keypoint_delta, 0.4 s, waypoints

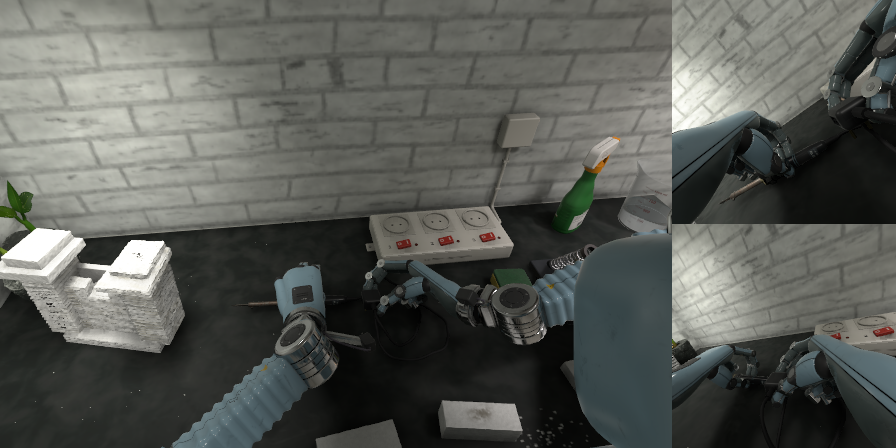R 76 589 475, -79 56 -24, -25 6 97, 34, tips 16 65 127, 26 118 128, 7 115 128, -10 65 57, -22 63 50. L -50 620 504, 1 96 27, 16 27 -95, 12, tips 16 -72 126, 25 -100 127, 7 -102 127, -10 -65 58, -22 -63 51. Camera 642, 0 65 76, 100 0 0

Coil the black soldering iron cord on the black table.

R501502510505501499506500467t501509499i499491499m500492498r500500500l501500500 L500501506496498512497504489t503484494i498511497m499510496r500500500l501500500
